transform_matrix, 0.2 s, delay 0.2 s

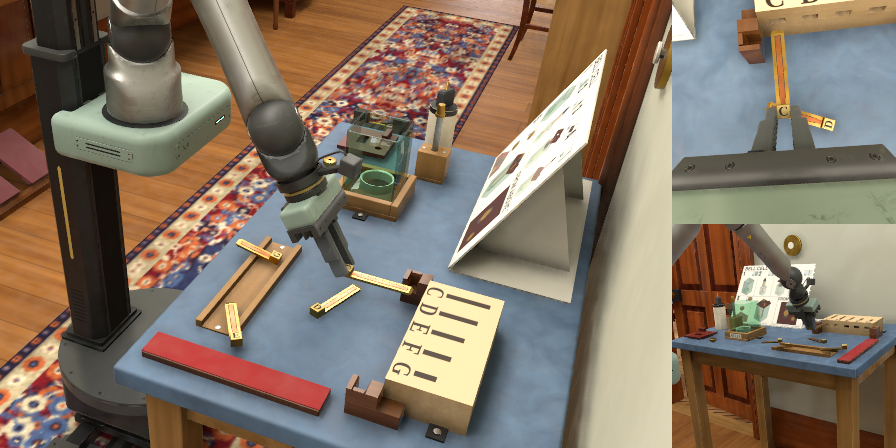R 568 -305 855, 50 0 -86, -1 -100 0, 15. Camera 829 -1148 1493, -26 80 -54, 93 35 7
matrix: 0.864 -0.008 0.503 0.568 -0.009 -1.000 -0.001 -0.305 0.503 -0.004 -0.865 0.855; gripper: 0.015

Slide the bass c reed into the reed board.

matrix: 0.863 -0.010 0.505 0.575 -0.008 -1.000 -0.006 -0.306 0.505 0.001 -0.863 0.846; gripper: 0.000
